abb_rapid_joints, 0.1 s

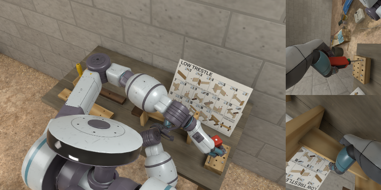R joints 40 10 -42 125 156 77 38, 677 20 99, 98 8 16, 16 2 -99, 25, tips 22 29 150, 30 81 151, 7 66 151. L joints 118 21 -89 125 63 -42 -25, 517 -260 237, 57 -39 -72, 57 82 1, 35, tips 22 -29 153, 29 -85 154, 6 -84 154. Torso joints 409. Base. Camera -73 -300 1222, 53 36 -77, 51 -86 -4
T_ROB_R: MoveAbsJ [40.4,9.7,-42.2,125.3,156.3,77.2,37.9], vmax, fine, tool0;
T_ROB_R: g_MoveTo 24.8;
T_ROB_R: Set_thumb [21.8,28.5,149.6];
T_ROB_R: Set_index [30.0,81.1,151.5];
T_ROB_R: Set_middle [7.0,66.3,151.2];
T_ROB_L: MoveAbsJ [118.5,21.1,-88.7,124.7,63.2,-41.8,-24.9], vmax, fine, tool0;
T_ROB_L: g_MoveTo 34.9;
T_ROB_L: Set_thumb [21.8,-29.4,152.8];
T_ROB_L: Set_index [29.3,-84.9,154.1];
T_ROB_L: Set_middle [6.1,-84.3,154.0];
Set_torso [409.2];
Set_base [0.0,0.0,0.0];

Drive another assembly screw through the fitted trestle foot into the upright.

T_ROB_R: MoveAbsJ [40.6,9.7,-42.3,125.3,156.3,77.7,37.5], vmax, fine, tool0;
T_ROB_R: g_MoveTo 9.6;
T_ROB_R: Set_thumb [25.6,71.6,135.5];
T_ROB_R: Set_index [30.0,65.3,148.3];
T_ROB_R: Set_middle [7.1,56.4,147.3];
T_ROB_L: MoveAbsJ [118.5,21.0,-88.8,125.0,62.7,-41.9,-24.5], vmax, fine, tool0;
T_ROB_L: g_MoveTo 19.9;
T_ROB_L: Set_thumb [26.8,-79.4,131.8];
T_ROB_L: Set_index [29.5,-52.0,141.9];
T_ROB_L: Set_middle [6.5,-66.9,147.5];
